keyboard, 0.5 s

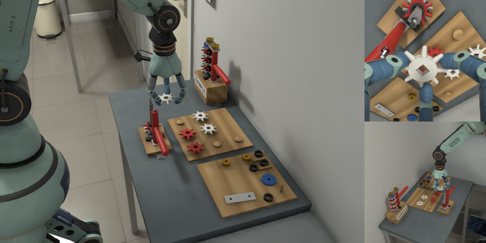R -46 611 914, 2 100 0, 83 -2 56, 41, tips 0 -29 147, 24 14 145, -25 16 146. Base. Camera 771, 0 61 79, 100 0 0

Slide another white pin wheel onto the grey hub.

> a43 r6 w12 q3 x15 index 1 1 1
